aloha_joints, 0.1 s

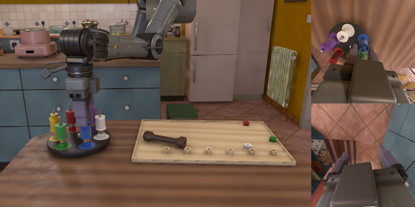R joints 11 0 2 89 0 -100 -2, 497 -261 838, 0 0 -100, 0 -100 0, 94. L joints 34 30 32 58 12 -103 104, 472 688 963, 0 0 -100, 37 93 0, 35. Torso joints 498. Base. Camera 484 1438 1247, -26 -91 -31, -96 28 -1
[0.600, 0.532, 0.567, 1.016, 0.202, -1.801, 1.810, 0.37, 0.194, 0.006, 0.032, 1.551, -0.003, -1.745, -0.030, 1.00, 0.498, 0.000, 0.000, 0.000]

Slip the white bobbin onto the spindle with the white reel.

[0.581, 0.546, 0.573, 1.092, 0.213, -1.871, 1.801, 0.37, 0.192, 0.006, 0.032, 1.553, -0.003, -1.746, -0.030, 1.00, 0.498, 0.000, 0.000, 0.000]
